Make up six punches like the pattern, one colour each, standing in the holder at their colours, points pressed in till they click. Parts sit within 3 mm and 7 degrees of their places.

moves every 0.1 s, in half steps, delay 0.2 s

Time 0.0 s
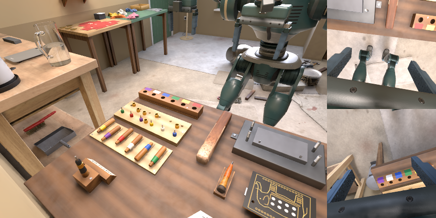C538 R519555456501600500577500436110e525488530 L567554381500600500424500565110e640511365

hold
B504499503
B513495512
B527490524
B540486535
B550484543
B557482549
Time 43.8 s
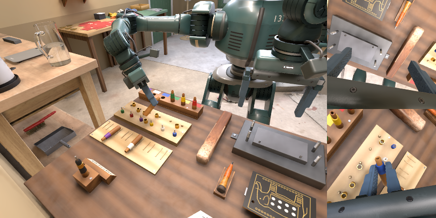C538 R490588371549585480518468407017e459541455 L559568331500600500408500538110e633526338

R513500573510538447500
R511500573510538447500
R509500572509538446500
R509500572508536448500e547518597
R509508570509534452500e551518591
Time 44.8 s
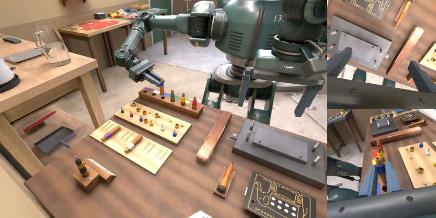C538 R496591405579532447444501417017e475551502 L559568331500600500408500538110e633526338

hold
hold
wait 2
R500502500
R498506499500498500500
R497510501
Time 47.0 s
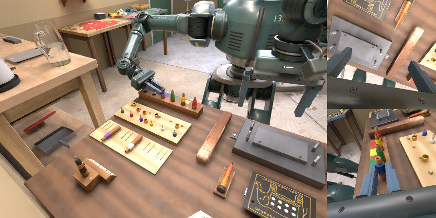C538 R496601406579533448444502417017e473551500 L559568331500600500408500538110e633526338

hold
hold
R500500500500500500515
hold
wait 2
R492496504
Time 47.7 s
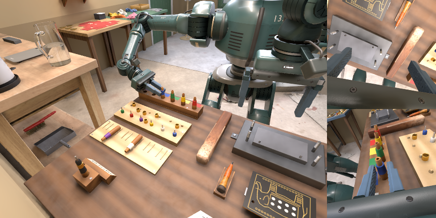C538 R496602406579533448444502417026e473551499 L559568331500600500408500538110e633526338

R484488512
R466478502504502501500
R448468477513508504500
R438464445523518505500
R437468413532524506500
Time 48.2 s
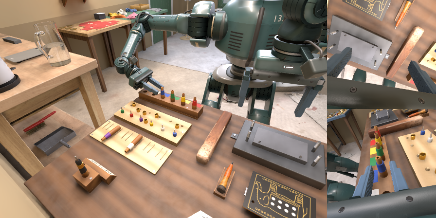C538 R492599407579533448444503417032e473550500 L559568331500600500408500538110e633526338

R441476393539530508500
R449486390547536511500
R458498401551540512500
R469508413553540512500
R478516424555540513500
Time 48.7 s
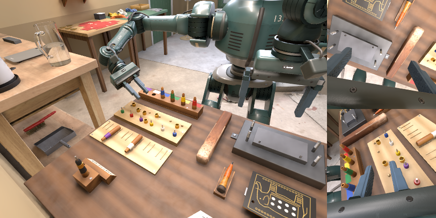C538 R476592385563555446426522436032e465548485 L559568331500600500408500538110e633526338

R483520434555540513500e481480406 Le502500501
R487522441553542512500
R490522445553542512500
R495526448555542511500
R495524450555540513500
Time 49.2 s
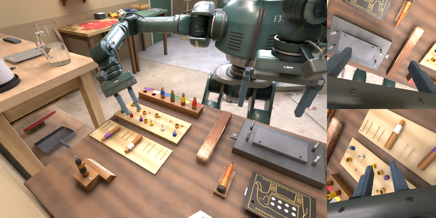C538 R471596365538585462408533480032e459544461 L559568331500600500408500538110e633526338

R494524452553540512500
R494522452553540512500
R496520453551538512500
R499518456549536511500
R501512465539530510500
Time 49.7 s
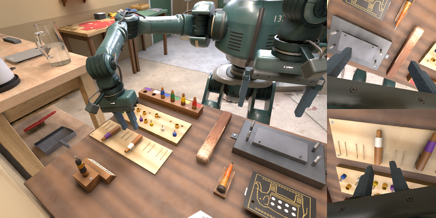C538 R469602352520598498406519529032e464539427 L559568331500600500408500538110e633526338

R501508475525520506500
R500504487513510504500
R497502495506504502500
hold
hold
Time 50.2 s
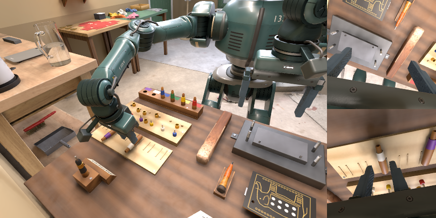C538 R469605344515596524415500552032e479542403 L559568331500600500408500538110e633526338

hold
R500508500
R500518500
R499530502
R499536502
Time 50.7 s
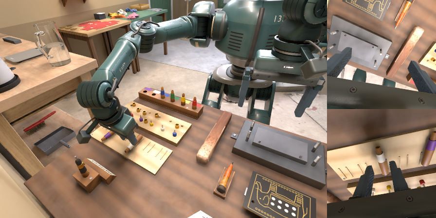C538 R469606344515596525415500553032e480542402 L559568331500600500408500538110e633526338

R500532500
R500524500
R501512498
hold
R500500500
